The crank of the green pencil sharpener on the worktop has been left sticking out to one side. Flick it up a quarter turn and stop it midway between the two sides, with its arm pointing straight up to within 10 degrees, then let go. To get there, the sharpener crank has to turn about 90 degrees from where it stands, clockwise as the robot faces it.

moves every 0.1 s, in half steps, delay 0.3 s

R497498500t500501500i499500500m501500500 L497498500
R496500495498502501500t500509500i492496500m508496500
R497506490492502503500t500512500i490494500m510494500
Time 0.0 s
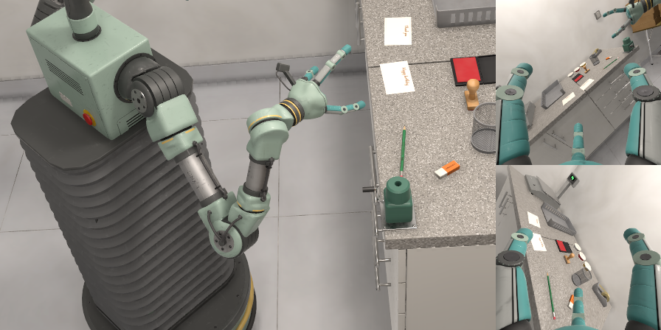C546 R516809609570507571570471435142t500418647i571541647m429541647e448866547 L433802712591507459458506409142t500582647i571459647m429459647e331840765

R497512480486504508500t500511500i491494500m509494500
R499520471478506511500t500508499i491495499m509495499
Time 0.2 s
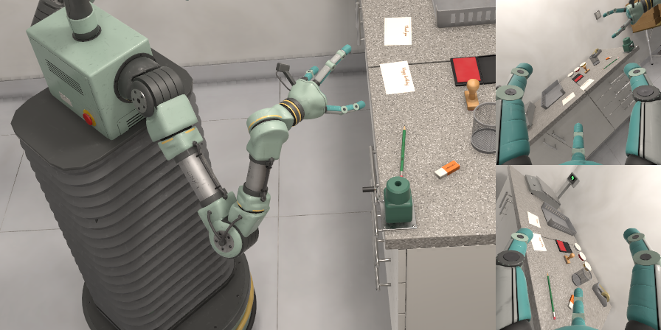C546 R516809609570507571570471435142t500419647i570541647m430541647e448866547 L433802712591507459458506409142t500582647i571459647m429459647e332840765

R499528461474510515500t500506500i491495500m509495500
R498534454468512517500t500505500i491495500m509495500
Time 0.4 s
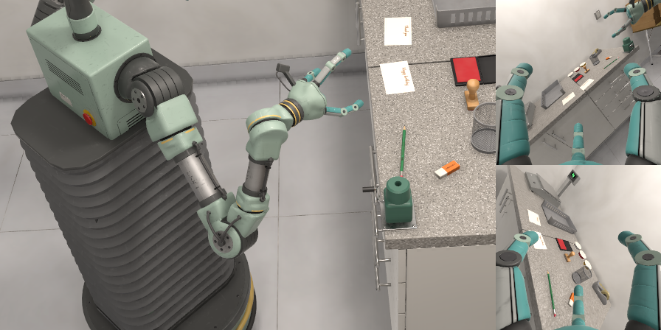C546 R516810608570510570570470435128t500428647i562536647m438536647e447866546 L433802712591507459458506409142t500582647i571459647m429459647e331840765

R496538448464514519500t500506500i490494500m510494500
R495540446463514520500t500507500i490494500m510494500
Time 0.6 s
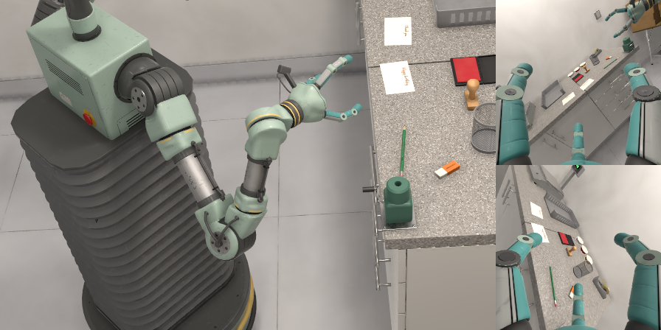C546 R516813605571517568569468435117t500433647i557533647m443533647e446863542 L433802712591507459458506409142t500582647i571459647m429459647e331840765

R496540448461514521500t500508500i490494500m510494500
R496540448461514521500t500508500i490494500m510494500
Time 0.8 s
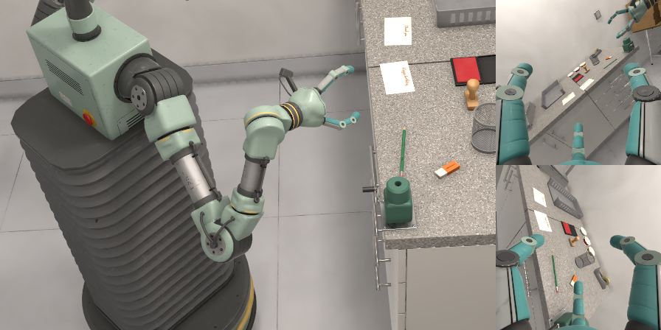C546 R516816602572525564569466436109t500435647i553531647m447531647e445859538 L433802712591507459458506409142t500582647i571459647m429459647e331840765

R497540450461514521500t500508500i490494500m510494500
R495540449463514520500t500508500i490494500m510494500
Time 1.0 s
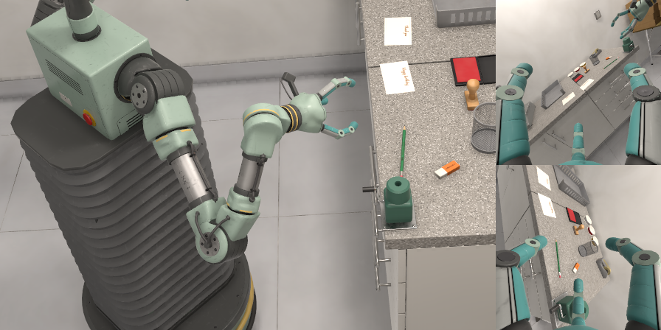C546 R516821596573539556568462437094t500441647i546526647m454526647e443854533 L433802712591507459458506409142t500582647i571459647m429459647e331840765

R496540451463514520500t500508500i489494500m511494500
R497542452463514520500t500511500i489494500m511494500
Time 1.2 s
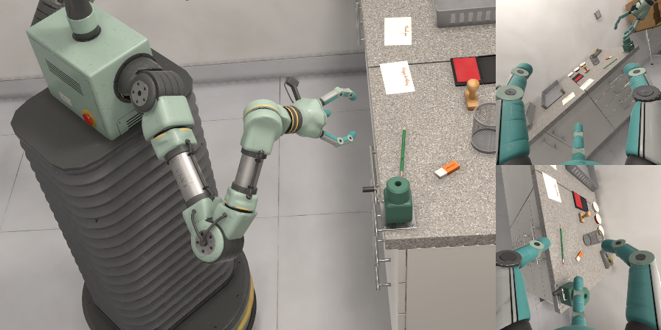C546 R516825591572551547568459439082t500446647i540523647m460523647e442848528 L433802712591507459458506409142t500582647i571459647m429459647e331840765

R501542454463514520500t500512500i495497500m505497500
R502544456461514521500t500512500i495497500m505497500
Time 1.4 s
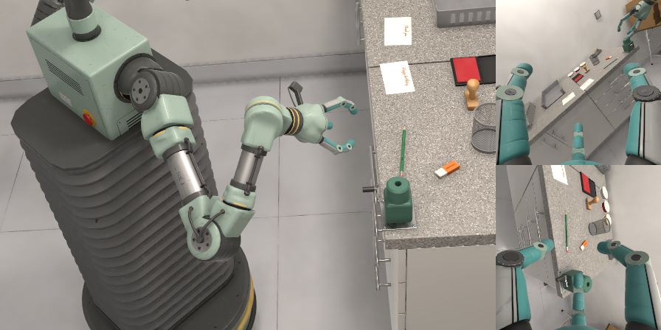C546 R516829586570560538568457441070t500450647i534520647m466520647e441842525 L433802712591507459458506409142t500582647i571459647m429459647e331840765

R503542460464514519500t500512500
R502538466468512517500t500503499i494496498m506496498e525458496
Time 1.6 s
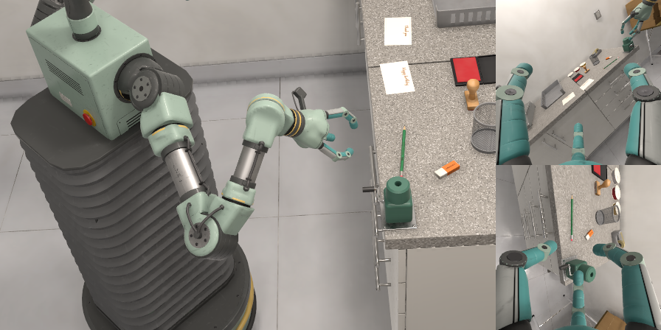C546 R516834581568568527569455443056t500457647i528516647m472516647e440837522 L433802712591507459458506409142t500582647i571459647m429459647e331840765

R503530473475510514500t500510497i484491494m516491494e525476504
R502524479478508511500t500503499i497498499m503498499e522486503
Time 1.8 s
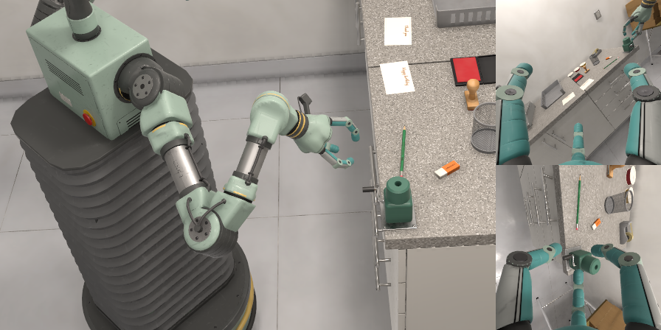C546 R516838577564575516570453446048t500464647i526515647m474515647e441831520 L433802712591507459458506409142t500582647i571459647m429459647e331840765

R499516486484506509500t500510498i491495497m509495497e521486504
R498510491489504506500t500499502i508505503m492505503e514488502
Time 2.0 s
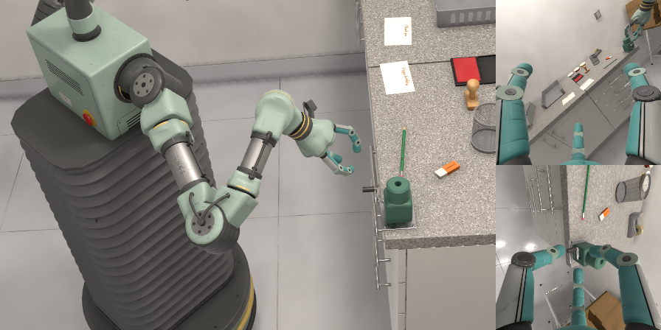C546 R516841575561579508570451448042t500468647i524514647m476514647e443826519 L433802712591507459458506409142t500582647i571459647m429459647e331840765

R499504496
hold
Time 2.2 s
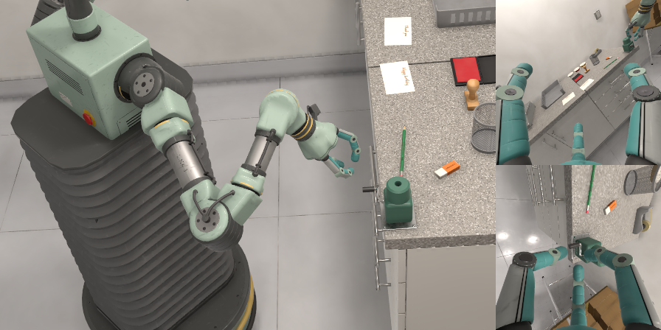C546 R517844572558581501570450449027t500473645i516509644m484509644e445825520 L433802712591507459458506409142t500582647i571459647m429459647e331840765

hold
hold
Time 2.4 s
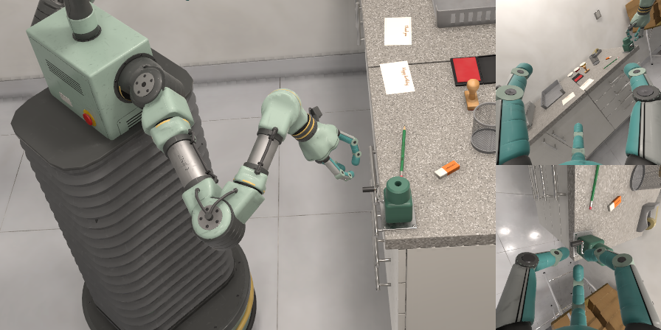C546 R517845571556583497571450450025t500476645i516509644m484509644e446824520 L433802712591507459458506409142t500582647i571459647m429459647e331840765

hold
hold
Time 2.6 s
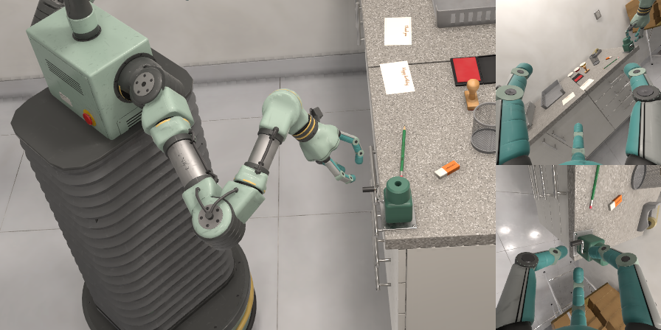C546 R517846571556583496571450450038t500472647i523513646m477513646e446824520 L433802712591507459458506409142t500582647i571459647m429459647e331840765

R496496501
R494494499
R494494499
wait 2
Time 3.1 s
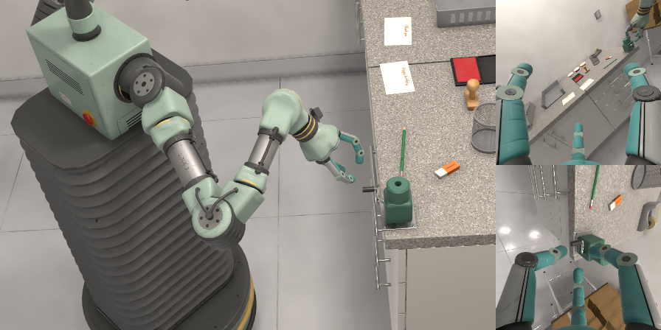C546 R517846571556583497571450450039t500472647i524514646m476514646e446824520 L433802712591507459458506409142t500582647i571459647m429459647e331840765

hold
R503512498
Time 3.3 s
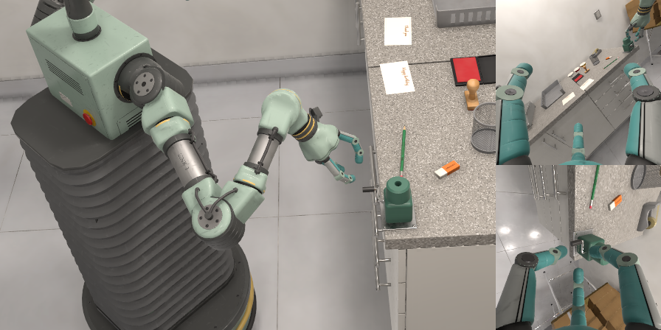C546 R517846571556583497571450450039t500472647i524514646m476514646e446824520 L433802712591507459458506409142t500582647i571459647m429459647e331840765

R512528493498502501500
R523546490
R529556489
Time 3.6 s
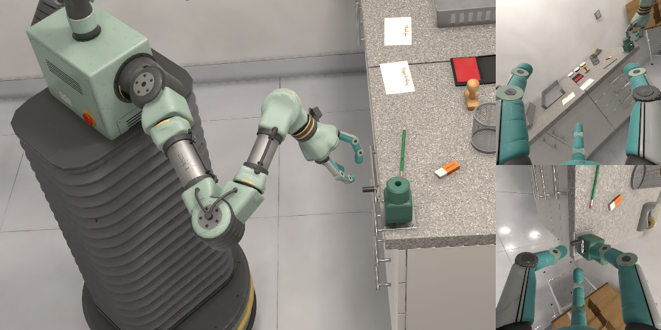C546 R516845571556583497571450450039t500472647i524514646m476514646e446824520 L433802712591507459458506409142t500582647i571459647m429459647e331840765

R530556490
R528548494
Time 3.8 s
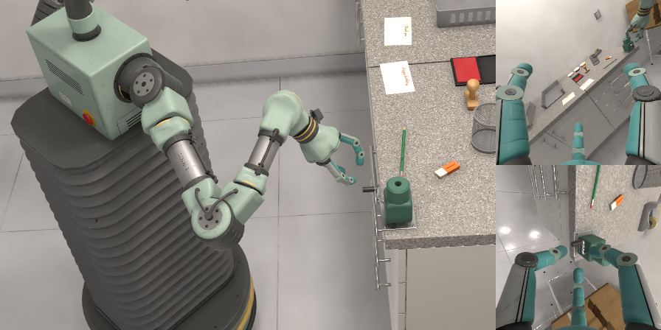C546 R517848570556583496571450450039t500472647i524514646m476514646e446824520 L433802712591507459458506409142t500582647i571459647m429459647e331840765

R523536498
R517528500t500505500i497498500m503498500
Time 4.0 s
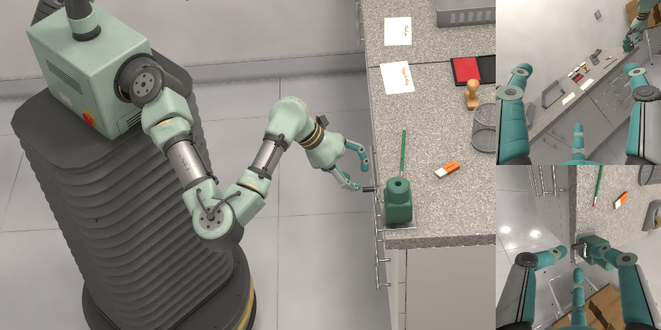C546 R520853569555583495571450450039t500472647i524514646m476514646e445826520 L433802712591507459458506409142t500582647i571459647m429459647e331840765

R512518499t500513500i490494500m510494500
R504508499i490494500m510494500
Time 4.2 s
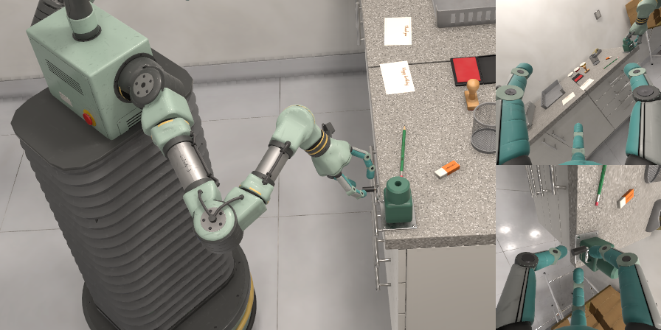C546 R523858569555583495571450450039t500472647i524514646m476514646e445828521 L433802712591507459458506409142t500582647i571459647m429459647e331840765

R502502499t500503499i497498499m503498499
Rt500502497i496498497m503498497
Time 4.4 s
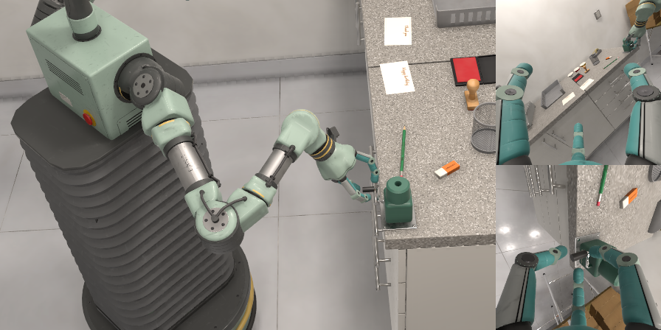C546 R525861569555583495571450450038t500473647i523514647m477514647e446829521 L433802712591507459458506409142t500582647i571459647m429459647e331840765

R499500498500502500500m501499498
Rt500507498i493497498m505497499
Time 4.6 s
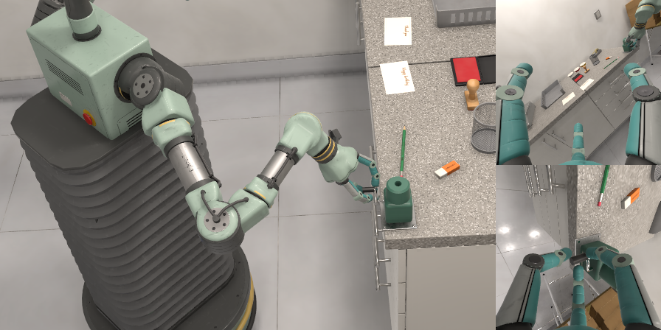C546 R526863569555583496571450450024t500481647i518510647m483510647e446829522 L433802712591507459458506409142t500582647i571459647m429459647e331840765

hold
hold
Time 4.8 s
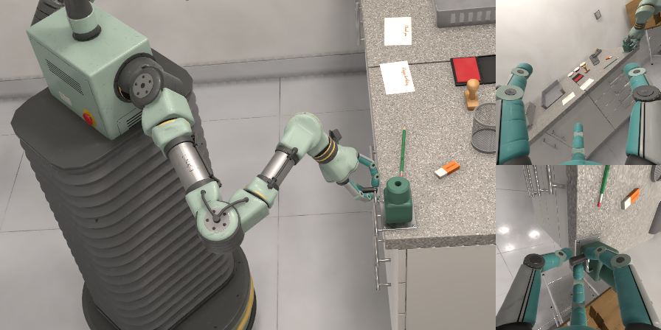C546 R526863569556583496571450450023t500480647i518510646m484509646e446829522 L433802712591507459458506409142t500582647i571459647m429459647e331840765

R498496497i494497498
hold
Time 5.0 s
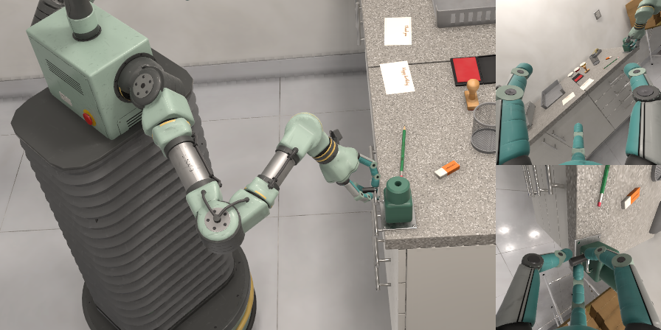C546 R527863569556583495570450450021t500481646i517510646m486508645e446829522 L433802712591507459458506409142t500582647i571459647m429459647e331840765

R496492495507500500500
R498486494517500500500
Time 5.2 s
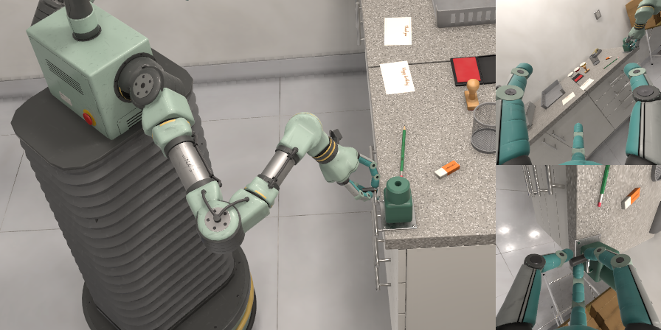C546 R526863569556583495570450450018t500482646i517510646m488507645e446829522 L433802712591507459458506409142t500582647i571459647m429459647e331840765

R497478490529500499500
R496474485536500498500
R496472481542500499500
